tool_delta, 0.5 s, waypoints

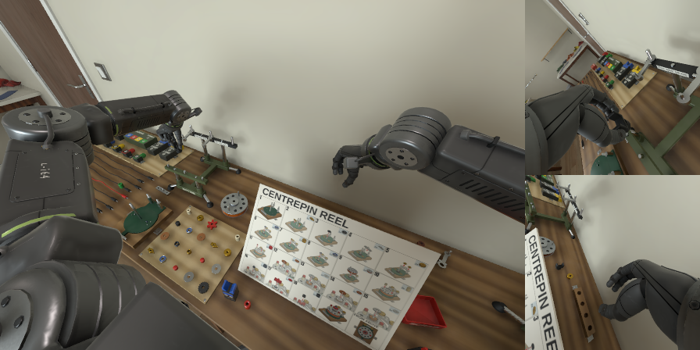R 195 331 345, -1 100 3, -11 -3 99, 30, tips 13 18 104, 20 61 105, 5 61 105, -8 34 55, -18 32 50. L -325 423 619, 0 100 -1, 81 -1 -59, 27, tips 12 -18 104, 20 -58 105, 5 -58 106, -8 -36 47, -18 -35 43. Base. Head 30 43. Camera 1475, 0 69 73, 100 0 0

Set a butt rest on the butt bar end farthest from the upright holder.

R500500500500500500501t500500500m500500500r500500500l500500500 L460451551502500479485t501485496i499508498m499509497r500501501l500500500 B500500500
